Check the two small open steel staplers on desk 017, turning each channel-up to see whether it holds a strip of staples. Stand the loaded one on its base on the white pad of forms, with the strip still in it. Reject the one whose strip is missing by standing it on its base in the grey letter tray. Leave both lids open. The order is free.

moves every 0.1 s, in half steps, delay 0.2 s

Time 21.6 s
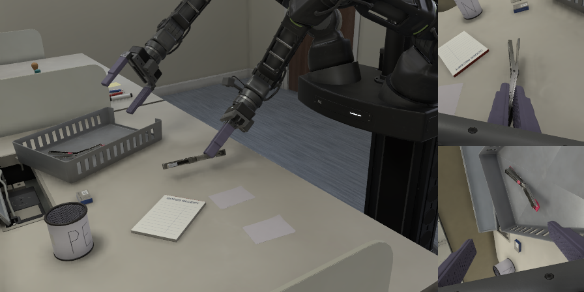C525 R425594539446556437537583542110e523509617 L488622498439561449473544585009e565519487

L503492446472510483500
L503492446470510485500
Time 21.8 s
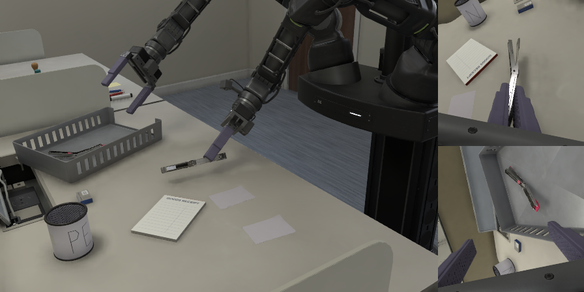C525 R425594539446556437537583542110e523509617 L488622492440558445479555581009e565519487

L503492446470510485500
L503494446472510483500
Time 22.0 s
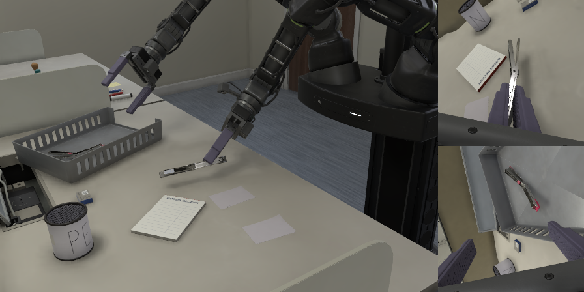C525 R425594539446556437537583542110e523509617 L488621486442556441486565575009e565518487

L503492444472508483500e498498512
L503492442472508485500e497496524
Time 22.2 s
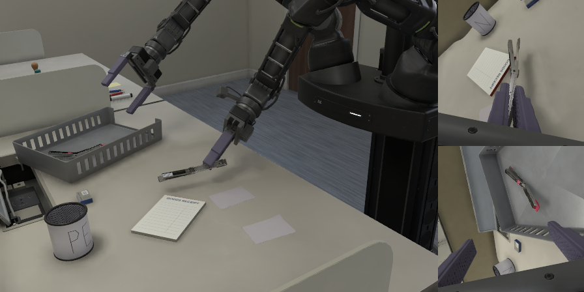C525 R425594539446556437537583542110e523509617 L488621480442552437493574567009e565518487

L501492450474508487500e496500518
L501494458478506490500
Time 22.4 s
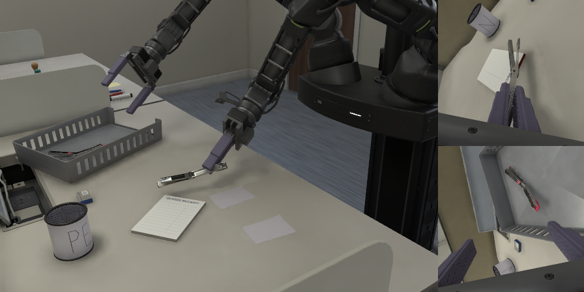C525 R425594539446556437537583542110e523509617 L488620473444549433501581559009e565518488

L503496474488502494500
hold
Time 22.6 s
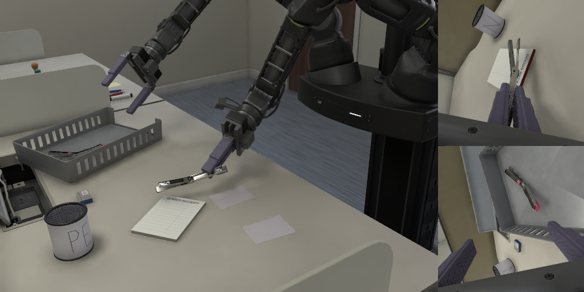C525 R425594539446556437537583542110e523509617 L488619468444545431507586550009e565518490

L502496500500500500500
L502498500
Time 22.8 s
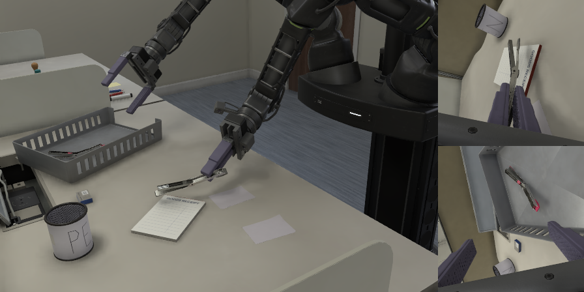C525 R425594539446556437537583542110e523509617 L488619465444543429510588545009e565518490

L502498498
L502498490498496498500
